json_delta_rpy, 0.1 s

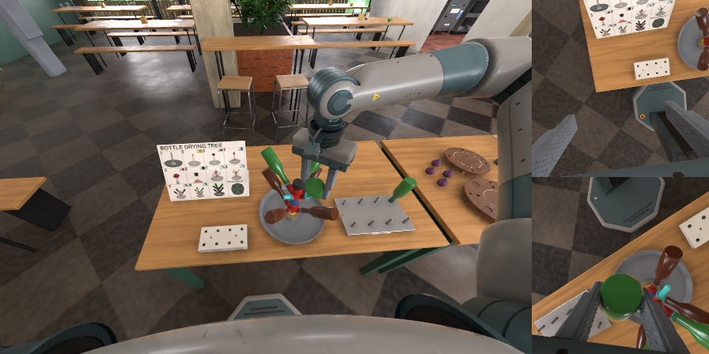R 410 -163 417, -8 -9 -99, 66 74 -12, 52. L 448 358 723, 0 0 -100, 0 -100 0, 128. Base. Camera 132 -5 819, 64 -5 -77, -7 -100 0

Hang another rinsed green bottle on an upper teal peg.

{"right": {"position": {"x": -1.3, "y": 21.9, "z": -3.3}, "rotation": {"roll": -1.8, "pitch": 0.8, "yaw": 2.5}, "grip": 0.29}}
